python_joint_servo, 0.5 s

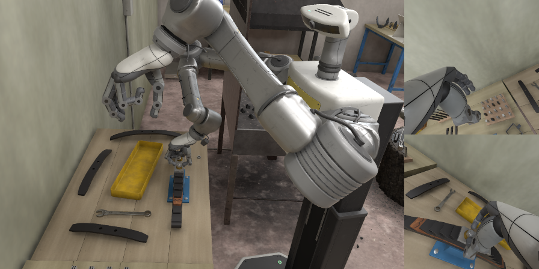R joints 73 61 -91 132 -142 84 -66, 469 -204 149, -1 1 -100, 96 -30 -2, 12, tips 16 31 122, 18 71 124, 7 48 80, -11 44 71. L joints 96 70 -51 111 85 -97 62, 621 235 622, 0 0 -100, -100 0 0, 49, tips 13 -18 134, 25 -83 135, 6 -83 135, -11 -44 71. Torso joints 813. Base. Camera 624 850 939, -19 -83 -52, -98 19 5
right.servo_j([1.280, 1.056, -1.593, 2.308, -2.483, 1.468, -1.147])
right.gripper.move(0.012)
right.move_thumb(0.016, 0.031, 0.122)
right.move_index(0.018, 0.071, 0.124)
right.move_middle(0.007, 0.048, 0.080)
right.move_ring(-0.011, 0.044, 0.071)
left.servo_j([1.680, 1.218, -0.895, 1.936, 1.482, -1.696, 1.084])
left.gripper.move(0.049)
left.move_thumb(0.013, -0.018, 0.134)
left.move_index(0.025, -0.083, 0.135)
left.move_middle(0.006, -0.083, 0.135)
left.move_ring(-0.011, -0.044, 0.071)
torso.move(0.813)
base.move(0.000, 0.000, 0.000)

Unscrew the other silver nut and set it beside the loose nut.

right.servo_j([1.402, 0.772, -1.693, 1.918, -1.859, 1.770, -0.170])
right.move_thumb(0.016, 0.032, 0.122)
right.move_index(0.018, 0.070, 0.124)
right.move_ring(-0.011, 0.044, 0.070)
left.servo_j([1.675, 1.222, -0.895, 1.947, 1.481, -1.692, 1.090])
left.move_index(0.026, -0.083, 0.136)
left.move_middle(0.006, -0.084, 0.135)
left.move_ring(-0.011, -0.044, 0.072)
torso.move(0.817)
